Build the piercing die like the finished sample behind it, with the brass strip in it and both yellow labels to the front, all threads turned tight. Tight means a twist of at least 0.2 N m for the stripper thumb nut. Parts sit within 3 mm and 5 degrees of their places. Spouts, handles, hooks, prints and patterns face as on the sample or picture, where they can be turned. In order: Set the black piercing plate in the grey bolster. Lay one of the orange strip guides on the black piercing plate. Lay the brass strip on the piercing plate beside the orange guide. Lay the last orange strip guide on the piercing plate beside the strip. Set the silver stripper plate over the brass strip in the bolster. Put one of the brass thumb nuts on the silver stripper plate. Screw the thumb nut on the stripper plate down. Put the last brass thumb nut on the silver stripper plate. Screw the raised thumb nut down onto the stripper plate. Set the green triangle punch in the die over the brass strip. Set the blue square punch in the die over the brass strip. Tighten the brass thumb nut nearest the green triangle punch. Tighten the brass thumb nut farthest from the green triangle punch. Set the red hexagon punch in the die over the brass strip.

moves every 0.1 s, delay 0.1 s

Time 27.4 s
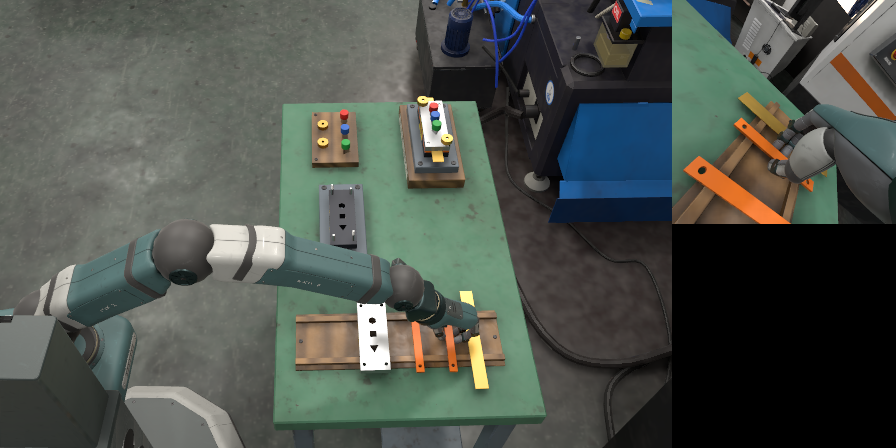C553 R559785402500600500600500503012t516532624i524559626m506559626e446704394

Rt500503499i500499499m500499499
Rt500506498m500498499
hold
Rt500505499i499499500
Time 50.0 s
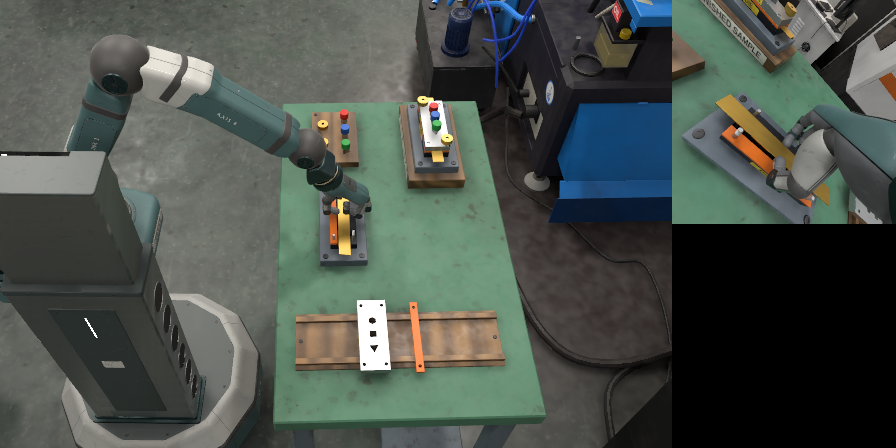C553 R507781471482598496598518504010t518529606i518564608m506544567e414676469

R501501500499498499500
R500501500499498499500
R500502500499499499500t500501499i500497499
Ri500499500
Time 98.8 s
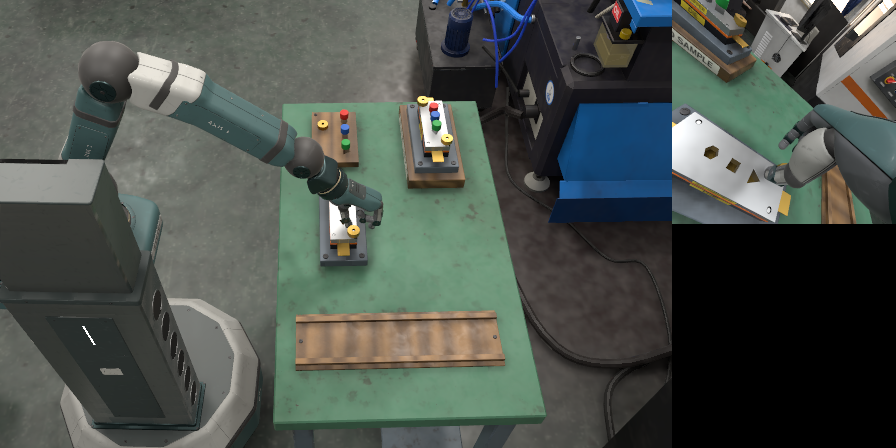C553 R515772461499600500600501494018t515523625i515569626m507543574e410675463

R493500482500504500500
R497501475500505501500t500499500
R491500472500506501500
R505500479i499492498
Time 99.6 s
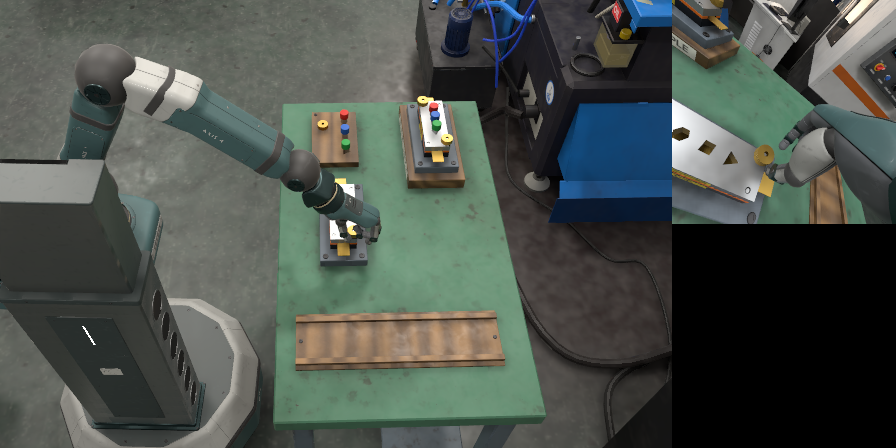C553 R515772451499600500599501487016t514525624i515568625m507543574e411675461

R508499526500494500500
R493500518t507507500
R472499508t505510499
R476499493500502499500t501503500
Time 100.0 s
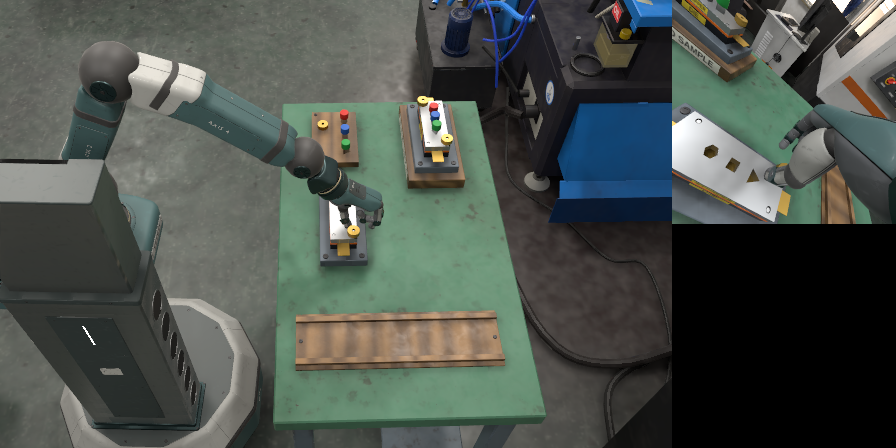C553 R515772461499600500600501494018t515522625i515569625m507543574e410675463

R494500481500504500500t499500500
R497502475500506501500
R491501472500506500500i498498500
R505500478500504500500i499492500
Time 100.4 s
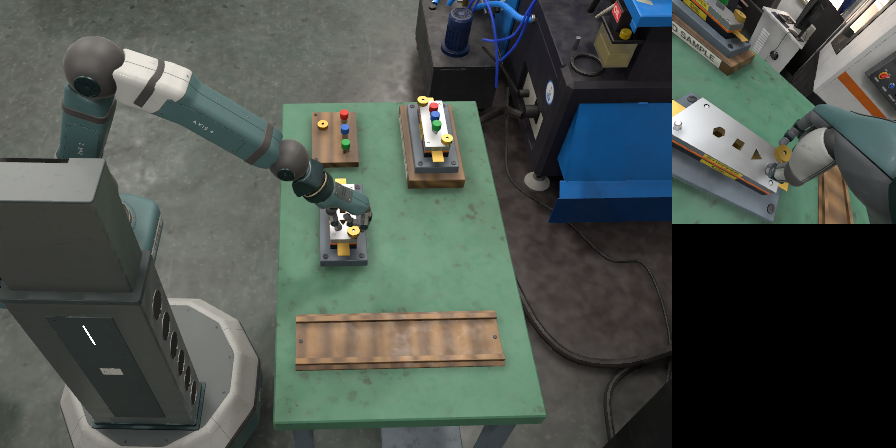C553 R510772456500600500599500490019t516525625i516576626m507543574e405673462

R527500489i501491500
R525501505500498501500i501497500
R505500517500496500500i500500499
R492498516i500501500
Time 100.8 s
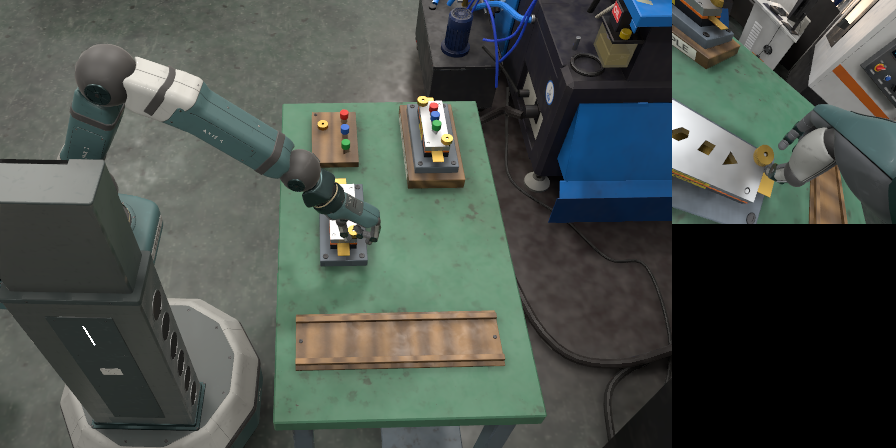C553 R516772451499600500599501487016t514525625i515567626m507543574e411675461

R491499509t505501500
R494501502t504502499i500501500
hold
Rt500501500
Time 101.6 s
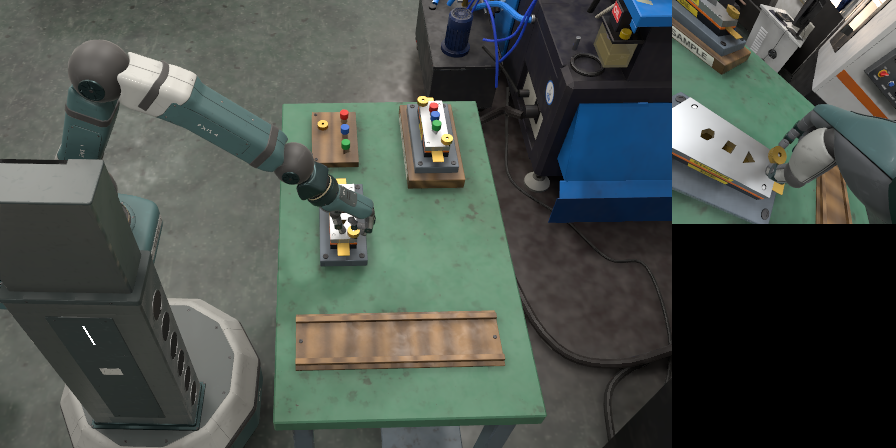C553 R512772456500600500600500490016t515525624i515569625m507543574e408674462

R497478519500496500500
R493485536500492500500
R491494547500490500500
R491499551500489500500
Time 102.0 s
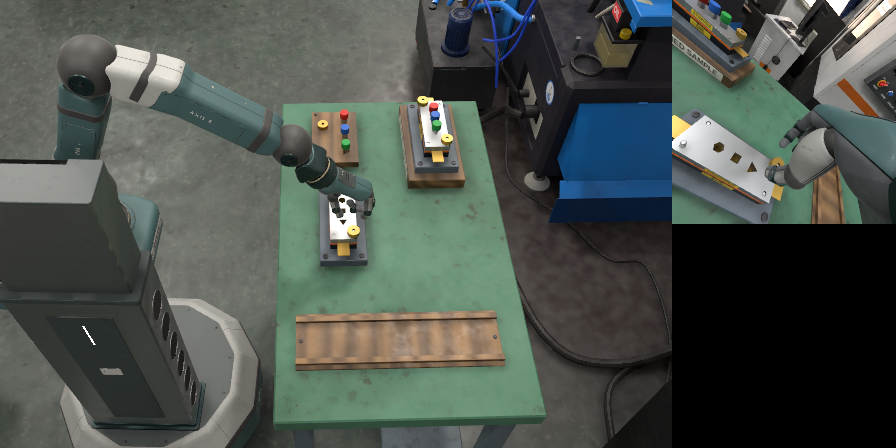C553 R511764463500600500600500496020t515522624i515571625m507543574e403672464

R491502553500489500500
R490502554500489500500
R490501554500489500500
R490502554500488500500
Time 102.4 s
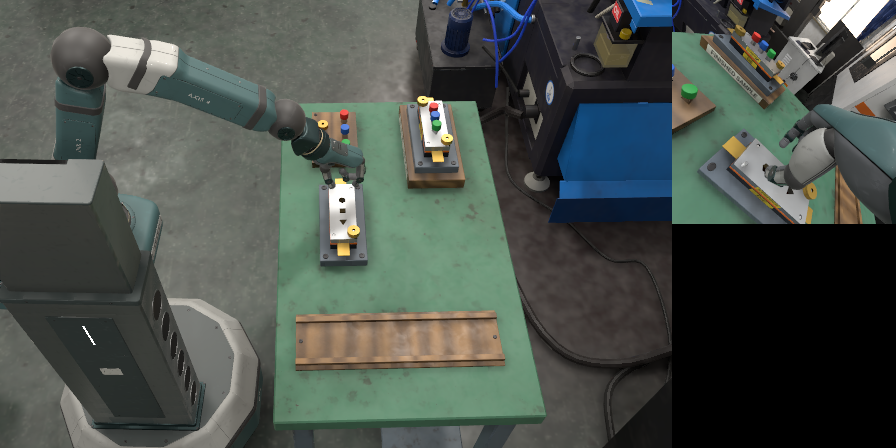C553 R507764484500600500599500512020t515522624i515571625m507543574e400672467

R490502555500488500500
R490502555501489500500
R490501554501489500500
R490502554501489500500
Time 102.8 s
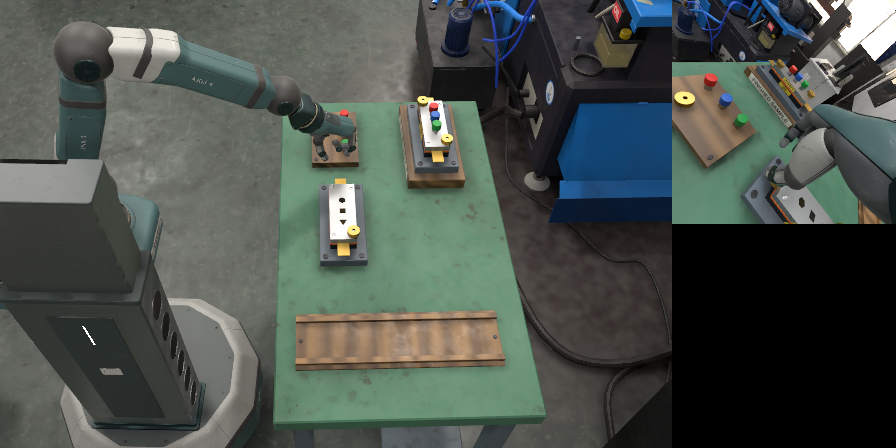C553 R503765505500600500596500529020t515522624i515571625m507543574e401672471

R489502554500489500500
R489502554500489500500
R490501552500490500500
R491501548501491500500
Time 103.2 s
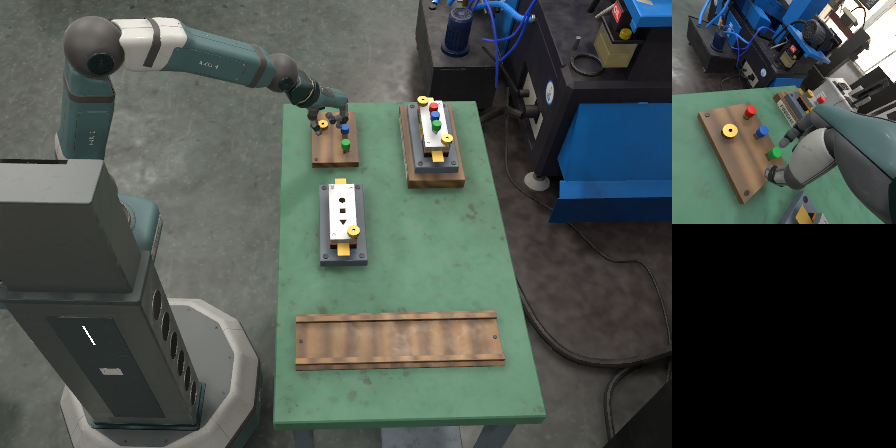C553 R498766529500600499589500545020t515522624i515571625m507543574e404674478

R492501538501493500500
R494501526501495500500
R496500514
R498500506
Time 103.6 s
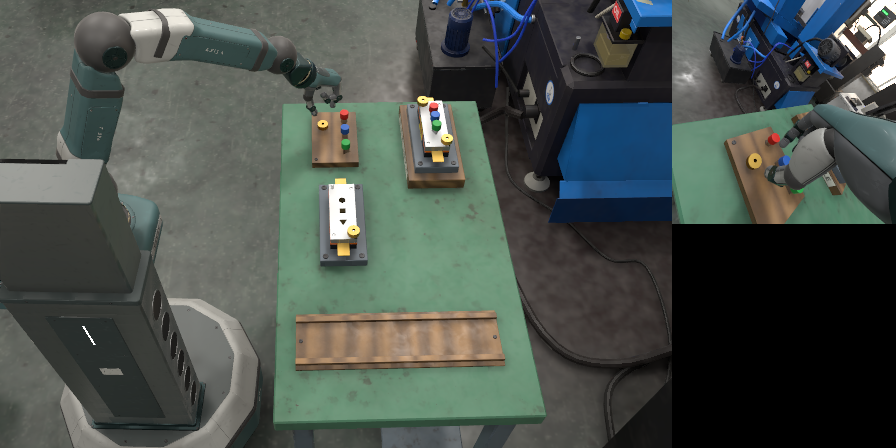C553 R496766542500600500585500553020t515522624i515571625m507543574e406675481

hold
hold
R500514500
R500526500
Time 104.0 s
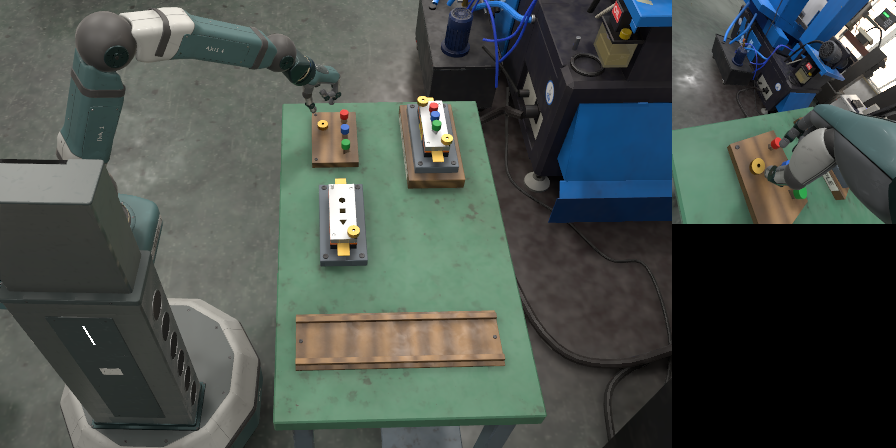C553 R495766543500600500585500553020t515522624i515571625m507543574e406675482

R500530501
R499526501
R499522500
R500518500
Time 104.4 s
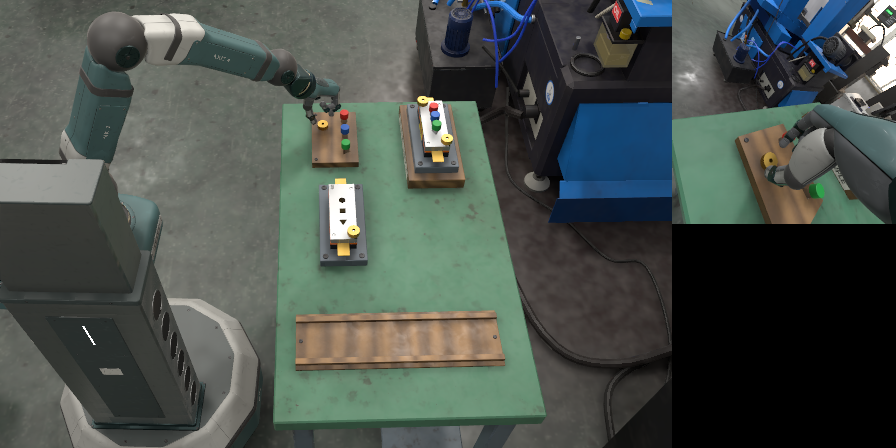C553 R495777544500600500585500553020t515522624i515571625m507543574e410677485

R500511500
hold
hold
Rt500505500i500496500
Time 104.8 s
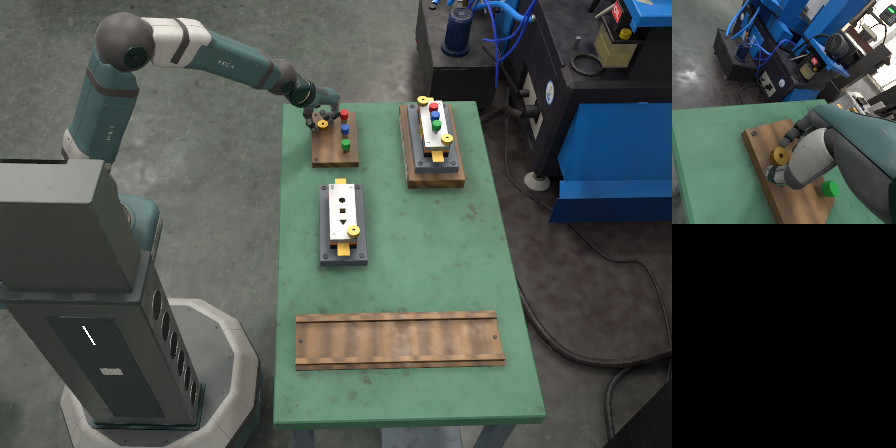C553 R495782544500600500585500553020t515522624i515571625m507543574e412678486

hold
Ri500496500
Rt500504500i500496500
Ri500496500
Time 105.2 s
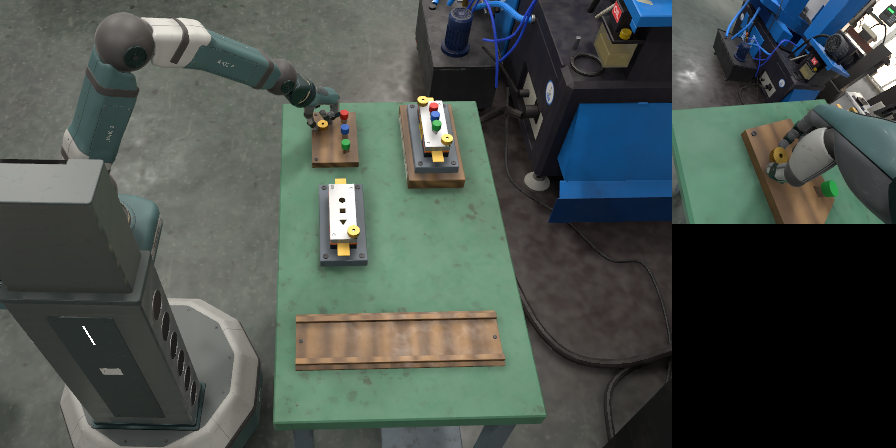C553 R495782544500600500585500553014t515527624i515567625m507543574e412678486

Rt500503500i500496500
Rt500501499i500497499
Rt501506498i501493498m500500498
Rt501512497i502489497m500500497
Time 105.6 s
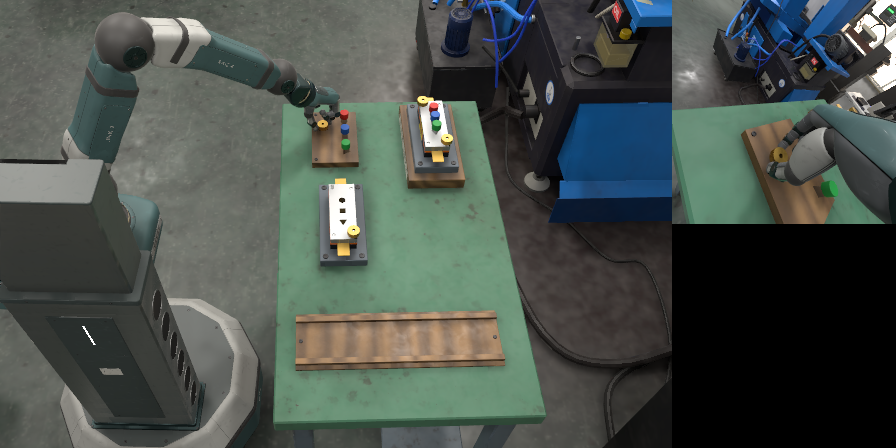C553 R495782544500600500585500553012t515528624i515565625m507543574e412678486

Rm500500497
Rt500512497i501489497m500500497
Rm500500497
Rm500500497
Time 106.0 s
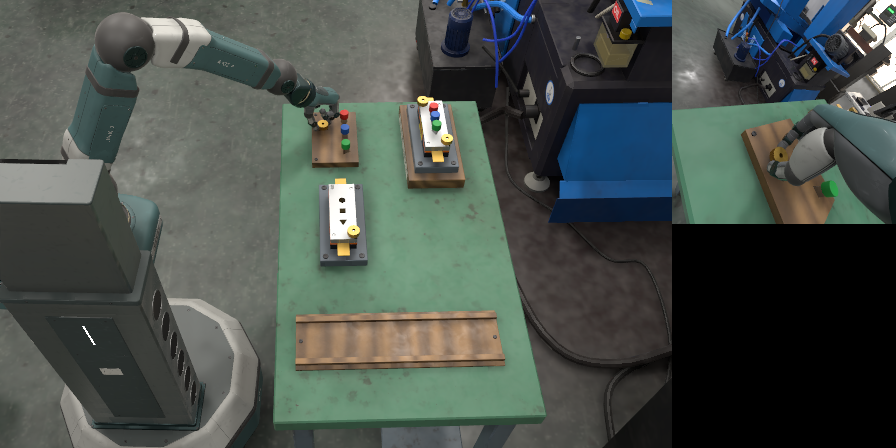C553 R495782544500600500585500553010t515529624i516565625m507544570e412678486

Rt501511497m500500497
hold
R500498500i502488497m500500497
R500487500
R501473498m500500497
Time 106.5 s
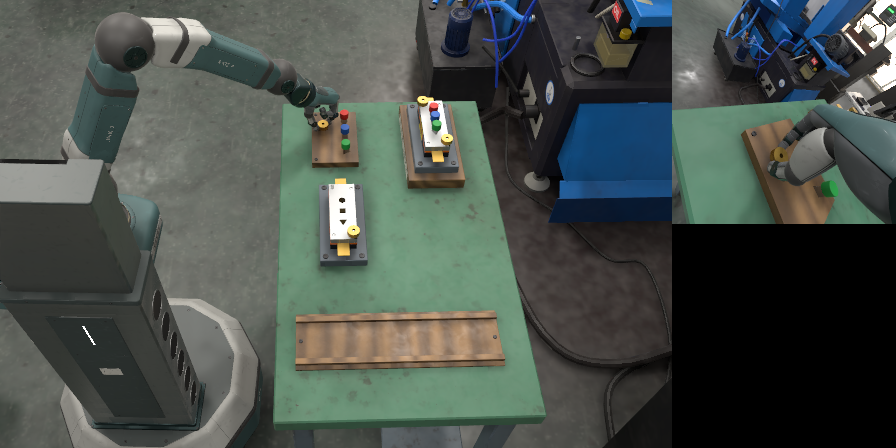C553 R495782544500600500585500553010t515529624i515565625m507544566e412678486

R501461493500501500500
R501457485500503500500
R503468470500506501500m500501499
R505484455500509501500
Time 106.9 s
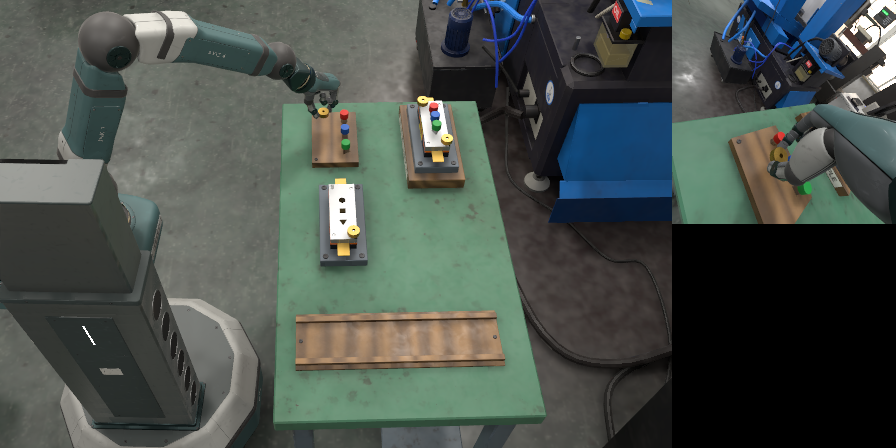C553 R496768541500600501586499552010t515529624i516564625m507544563e406675481

R506495447500510500500
R506498445500511500500
R506499444500511500500
R507500443499512500500
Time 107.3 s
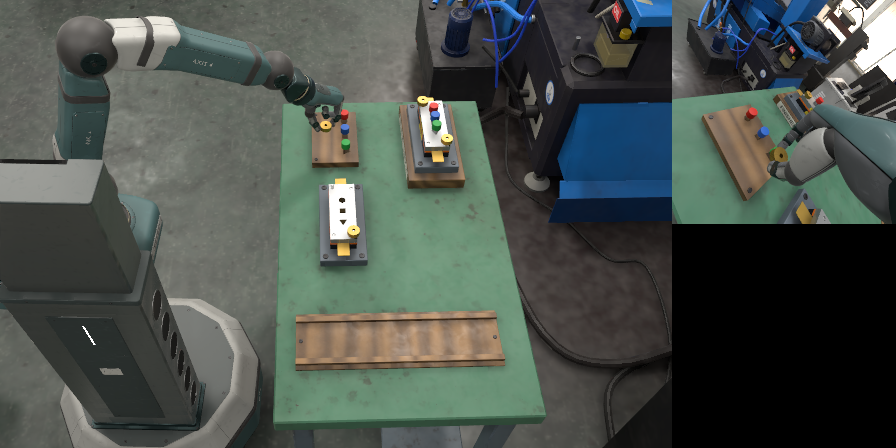C553 R497763521500600501592500539010t515529624i516564625m507545563e400672474

R507500443499512500500
R506500444500512500500
R505502451500511500500
R504506461499508500500
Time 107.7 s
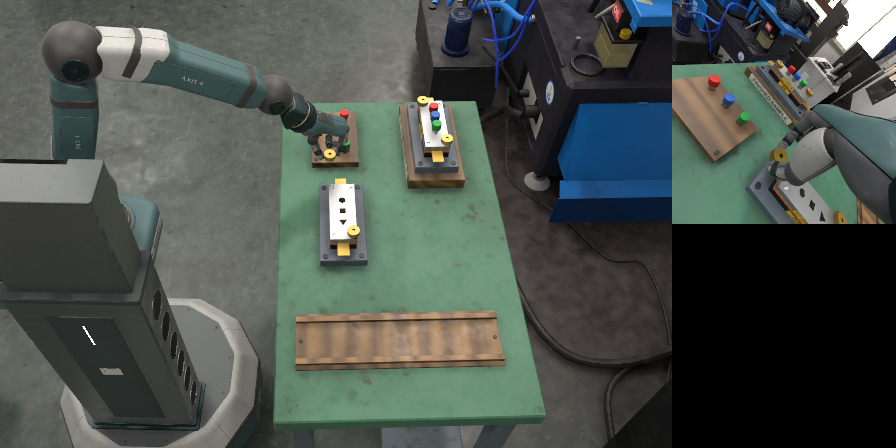C553 R500763499500600501597500523010t515529624i516564625m507545563e396671469

R504511475499505500500
R502514487
R500510494
R500504497
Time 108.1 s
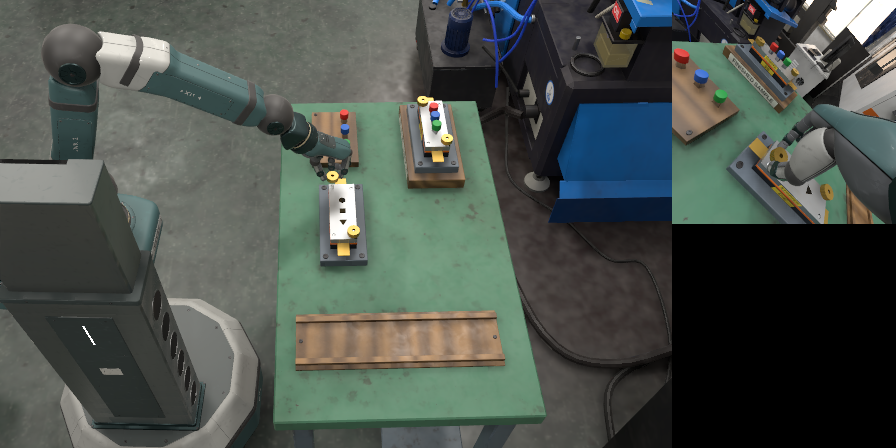C553 R501767488500600501599500515010t515529624i516564625m507545563e397671468

hold
hold
hold
R500500500499499499500
hold
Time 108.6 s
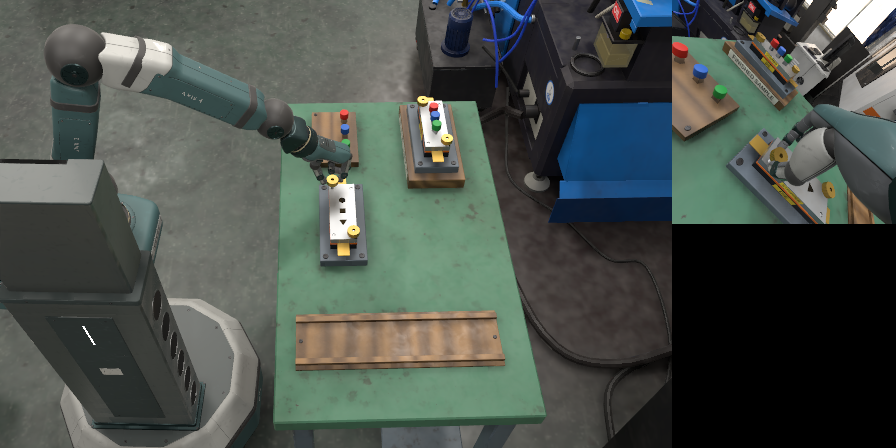C553 R501768487500600500599500515010t515529624i516564625m507545563e398671468

R499501501499499499500
R499501501499498499500t502512497
hold
R499501500499499499500
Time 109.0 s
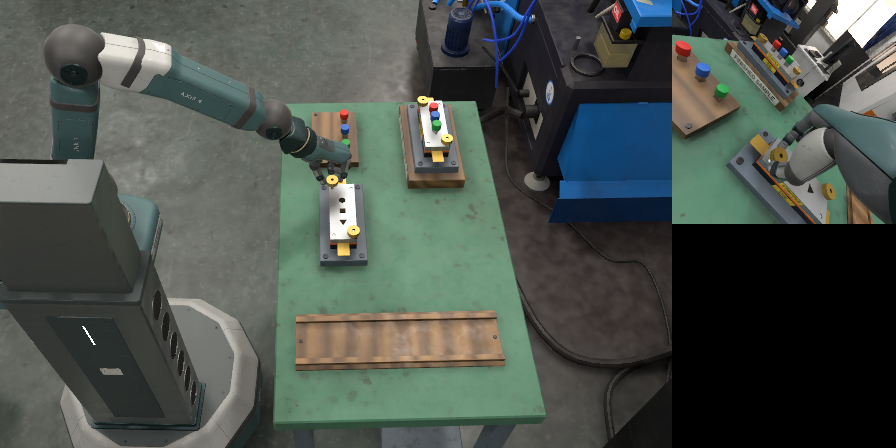C553 R501768487502600499599498517010t515529624i516564625m507545563e398671468

R499502500
R500504500
R500505501
R500506500
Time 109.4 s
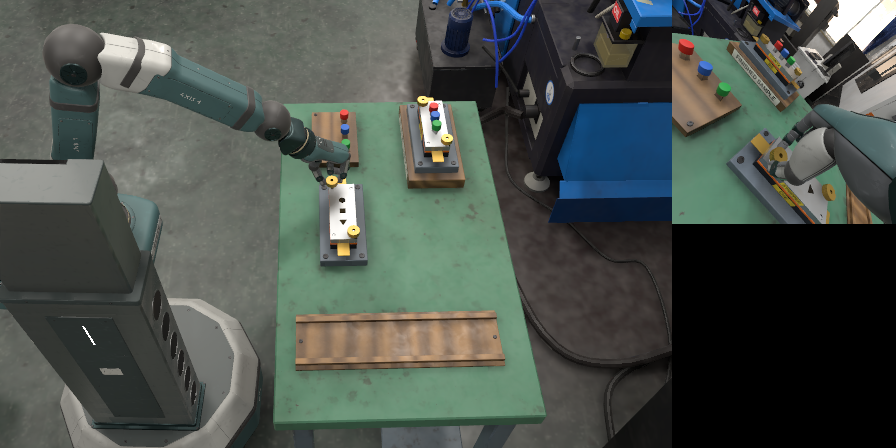C553 R501769487503600498598498518010t516529624i516564625m507545563e398671468

R500505500
R500503500
hold
hold
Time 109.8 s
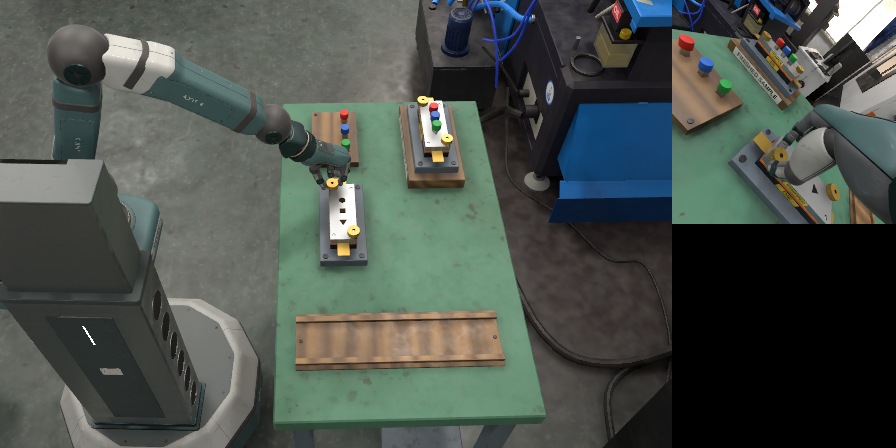C553 R501771487503600498598498518010t516530624i516565625m507545563e399671468

Rt501508498i501491497
Rt500503499i500497499
Rt500499500i500501500
Rt500497500i500503500
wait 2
Rt500499500i500501500m500499502
Rt500499500m500499506
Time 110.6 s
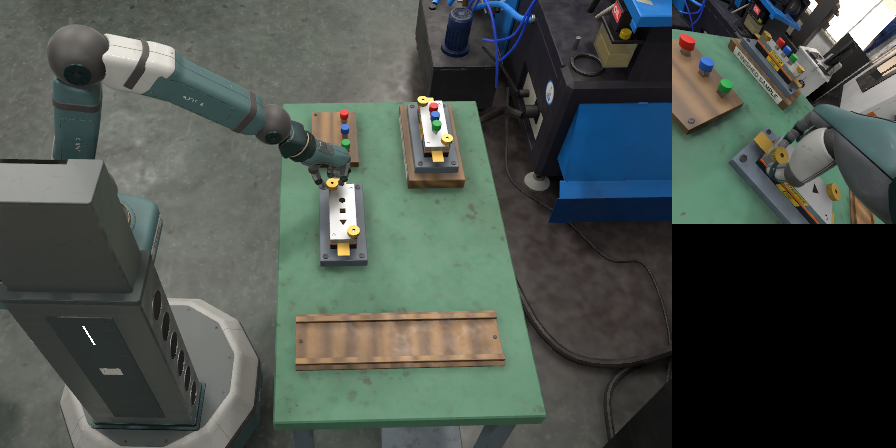C553 R501771488503600498598498518015t515526624i515568625m507545563e399671468

Rm500498507
Rm500499507
Rt500499500m499500505
R501500500
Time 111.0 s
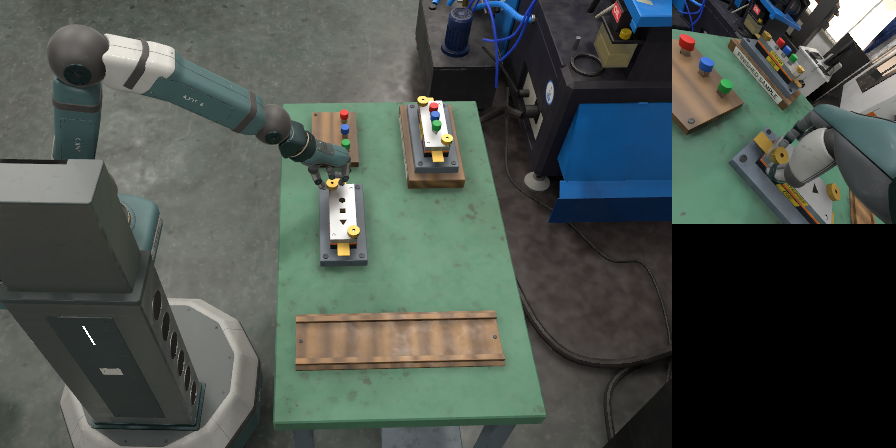C553 R501771488503600498598498518015t515526624i515569625m507543570e399671468

R506499500501502501500
R511498501502503503500m500501502
R513499511501500502500
R508499520501497501500t500503500
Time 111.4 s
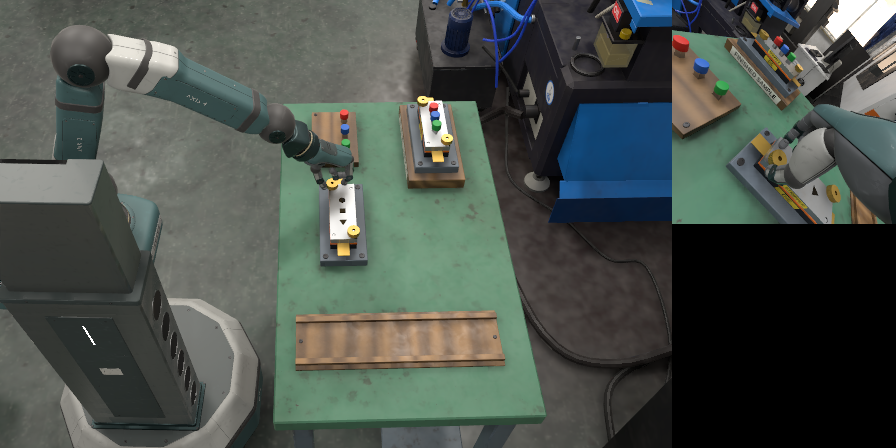C553 R503771488500600500599500516019t515522624i515569625m506543573e401672468

R486499513500497500500t501508500
R466500499t500509500
R475499487500502499500t500502500
R499500481500505500500
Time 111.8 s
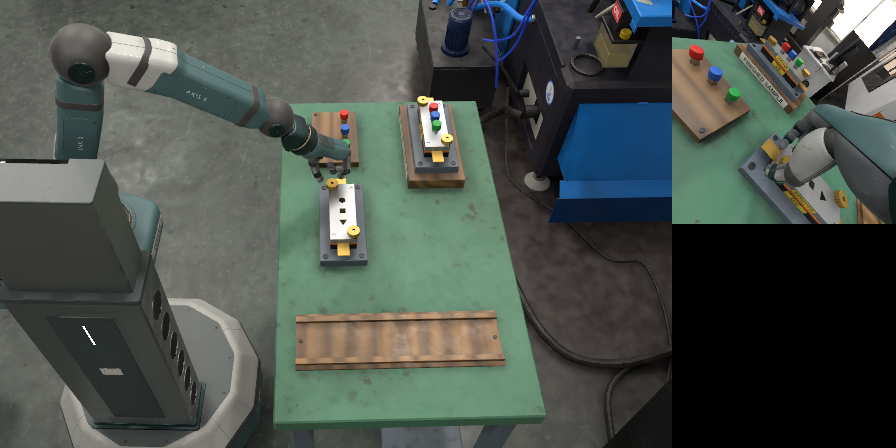C553 R498771491500600500598500519016t516525625i515569625m506544574e397671468

R505501475500506501500
R500501470500506501500
R514500479500505500500i499491499
R534501497500502500500i500489499
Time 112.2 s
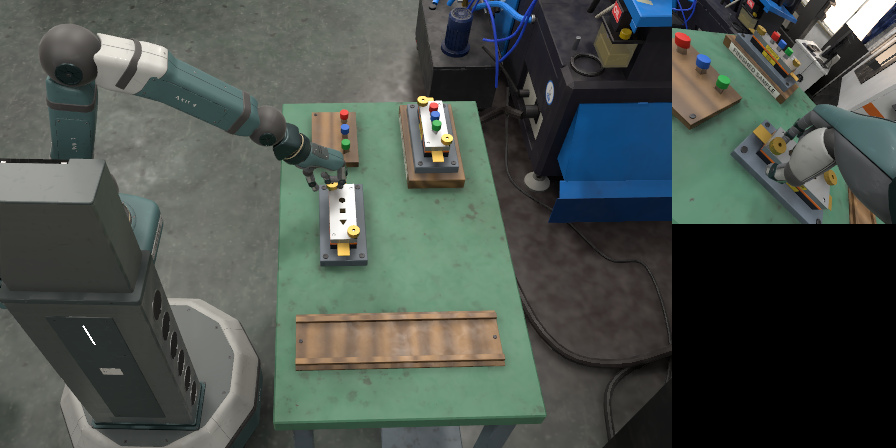C553 R497771483500600500599500512020t515525625i515577626m506544574e395670467

R526502511500498501500i500497500
R502500520500495500500
R495498526500494499500i500501500
R499500528500494499500t508502500
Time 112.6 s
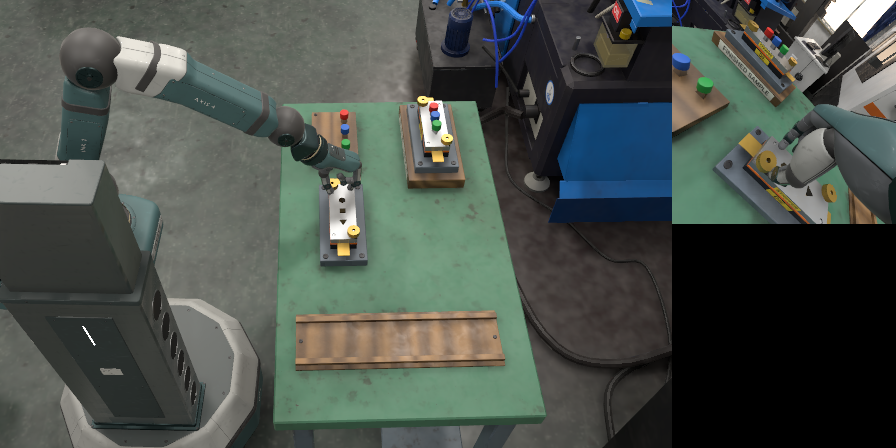C553 R505771486499600500599501513018t508523624i515568626m506544574e403672468

R485500516t510508500
R466500499t506511499
R475498486500502500500t501504499
R499500481500504500500t498500500
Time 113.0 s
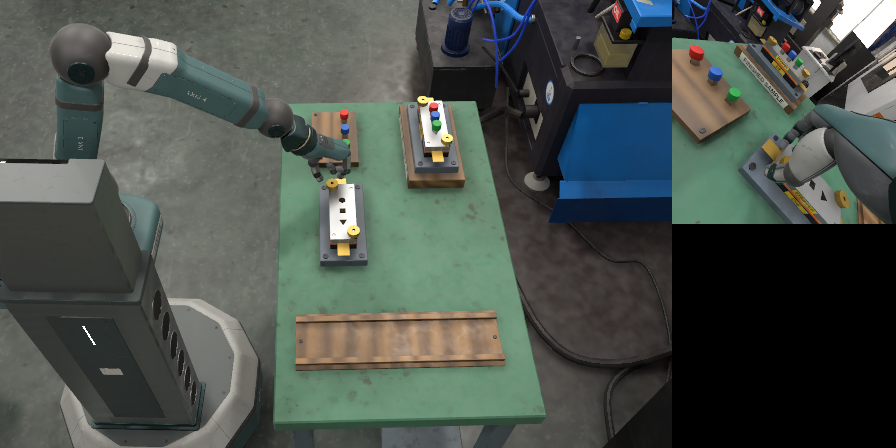C553 R498771492500600500598500519016t517525625i515569625m506544574e397671468

R506501476500506501500
R500501470500507501500
R514500479i498491499
R534500496i500489499
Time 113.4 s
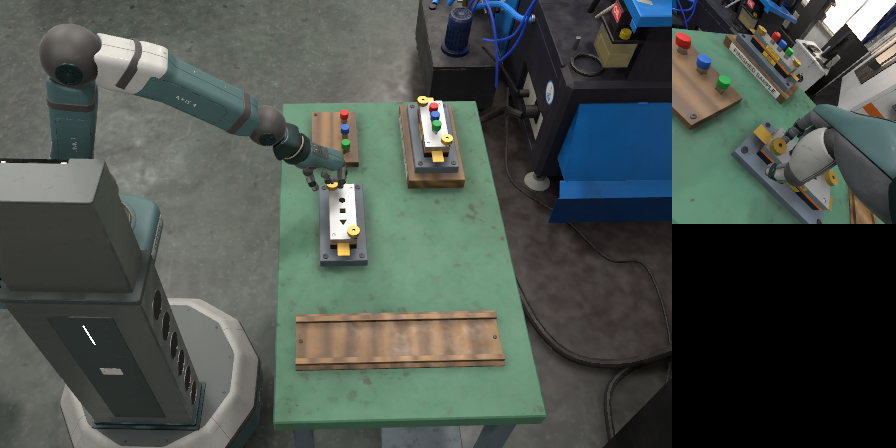C553 R497771483500600500599500512020t516525625i515577626m506544574e396670467

R526502511500498500500i500496500
R503501520500495500500i500499500
R495498526500494499500i500501500
R499500528500494499500t508502500
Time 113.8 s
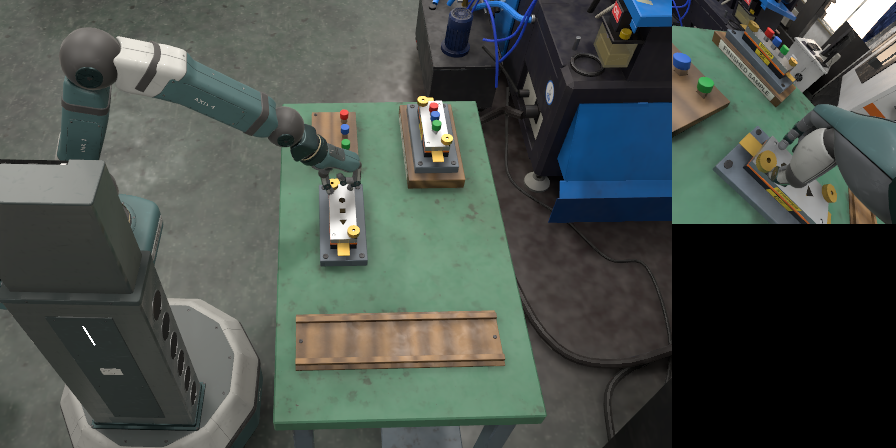C553 R505771486499600500599501514018t508523624i515568626m506544574e403672468

R485500516t510509499
R466500499t506512499
R475499486501503500500t501504500
R498500481500505501500t499500500
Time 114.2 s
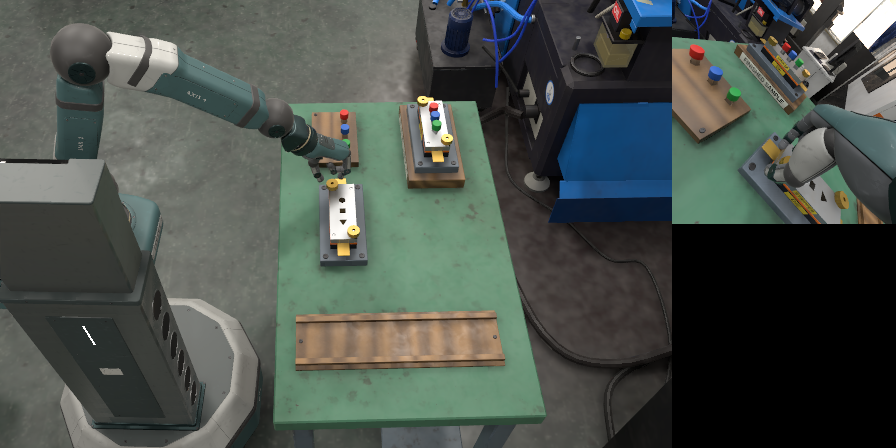C553 R498771492500600500598500519016t517525624i515569626m506544574e397671468

R505501476500506501500t498498500
R500500470500506500500i498499499
R514501479500505500500i499491498
R534501496i499488498
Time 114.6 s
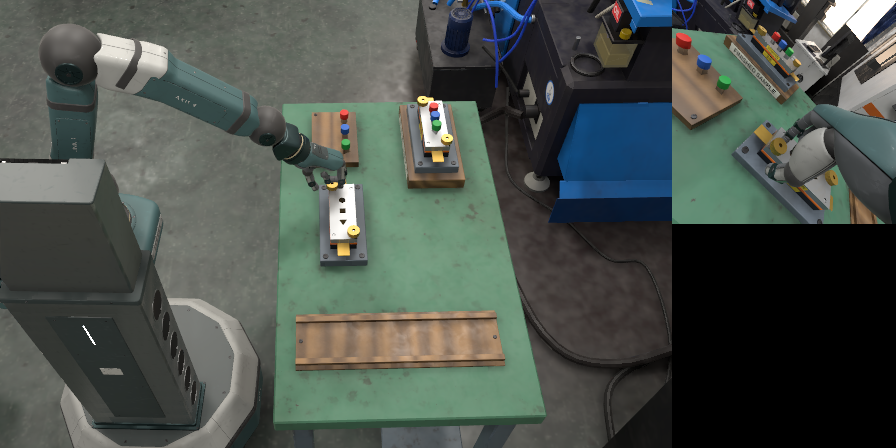C553 R497771483500600500599500512021t516525624i515578626m506544574e395670467

R526502511499498501500i499496500
R503500520499495500500i500500501
R495498526500494499500
R499499528500494499500t508503500
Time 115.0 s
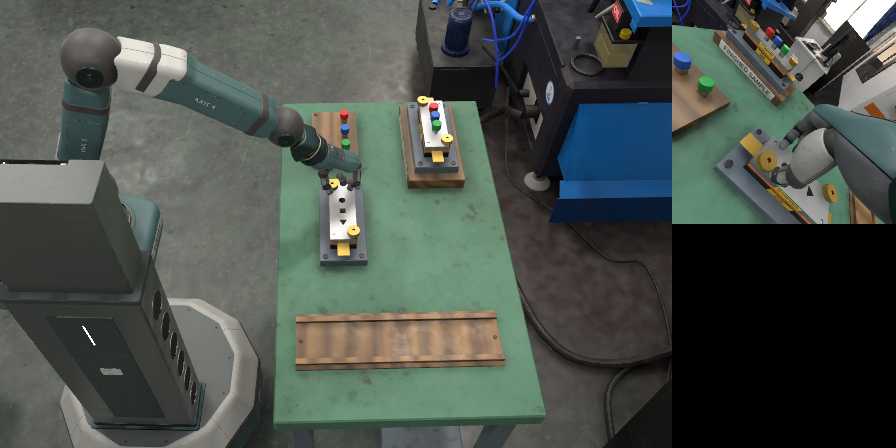C553 R505772486499600500599501514019t508522624i515568625m506544574e403672468

R485500516t509509500
R466500499t506511499
R475499486500503500500t501503500
R499500481500505500500t499500500
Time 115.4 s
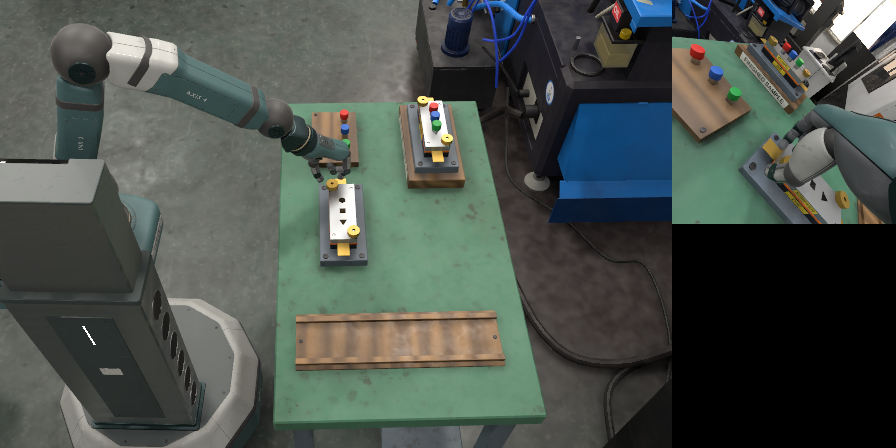C553 R496771491501600500598500519015t518526624i515569626m506544574e396670468

R505501476500506501500t498499500
R499500470500506501500t498499500i498499499
R514501479500505501500i499491498
R535501496500502500500i499488498
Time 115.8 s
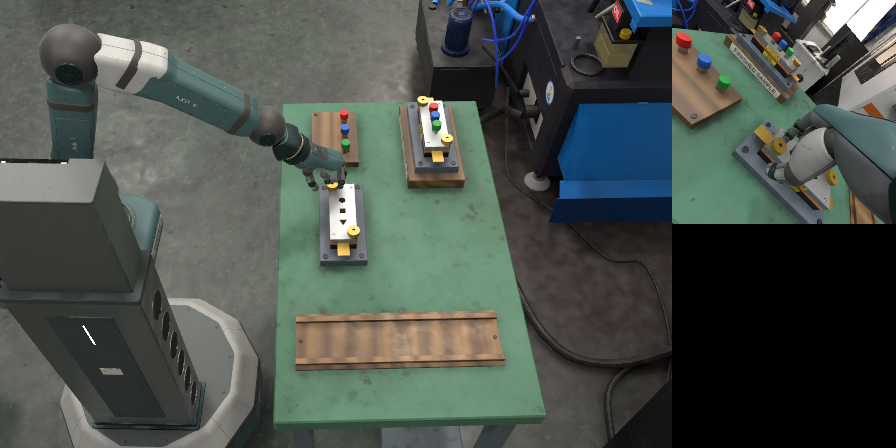C553 R497771483500600500599500512020t516525624i515578627m506544574e396670467

R527502511500498500500i500496499
R502500520500495500500i500499500
R494498526500494499500i500501501
R499499528500494499500t508502500
